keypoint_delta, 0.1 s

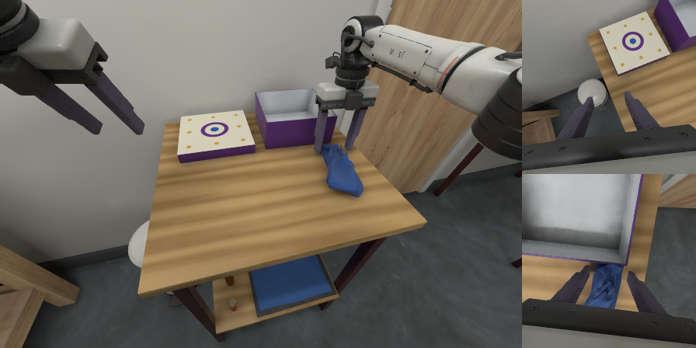R 202 342 468, 1 100 -7, 99 0 14, 80. L -258 191 322, 0 91 42, 100 0 -1, 66. Base. Head 0 44. Camera 366, 0 69 72, 100 0 0

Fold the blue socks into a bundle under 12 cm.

R500510501540500504461500493 L500500500 B500500500
